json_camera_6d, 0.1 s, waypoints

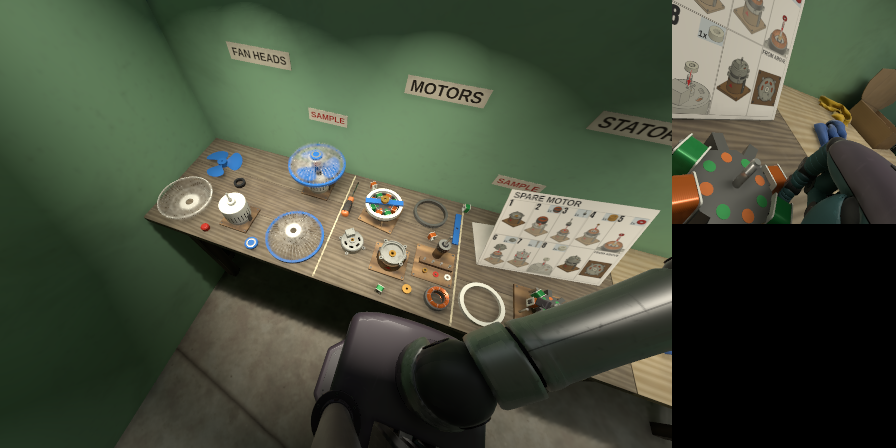R 701 301 758, 26 40 88, 87 -49 -3, 15, tips 12 26 124, 15 67 125, 7 45 62, -10 42 56, -22 42 51. Base. Camera 874, 0 -52 -85
{"arm": {"position": [0.701, 0.301, 0.758], "rotation": [-0.419, -0.776, 0.472, 0.871, -0.491, -0.033], "gripper": 0.015, "thumb": [0.012, 0.026, 0.124], "index": [0.015, 0.067, 0.125], "middle": [0.007, 0.045, 0.062], "ring": [-0.010, 0.042, 0.056], "little": [-0.022, 0.042, 0.051]}, "base": [0.000, 0.000, 0.000]}

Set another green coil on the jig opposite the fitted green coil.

{"arm": {"position": [0.674, 0.251, 0.719], "rotation": [-0.499, -0.720, 0.483, 0.820, -0.572, -0.006], "gripper": 0.017, "thumb": [0.014, 0.025, 0.124], "index": [0.015, 0.067, 0.125], "middle": [0.007, 0.044, 0.065], "ring": [-0.010, 0.041, 0.058], "little": [-0.021, 0.041, 0.052]}, "base": [0.000, 0.000, 0.000]}
